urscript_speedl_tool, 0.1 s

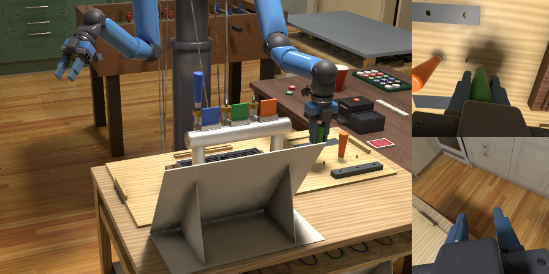R -442 545 1684, -33 64 -69, -90 0 43, 42. L 366 732 1619, 0 100 0, -97 1 -25, 29. Base. Camera 838, 0 41 91, 100 -1 0

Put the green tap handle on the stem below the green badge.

speedl(in_tool([0.000, 0.000, 0.000, 0.00, 0.00, 0.00]), a=5) # right
rq_move(142) # right
speedl(in_tool([0.007, 0.163, -0.105, 0.02, -0.02, -0.71]), a=5) # left
rq_move(254) # left
set_base([0.000, 0.000, 0.00])
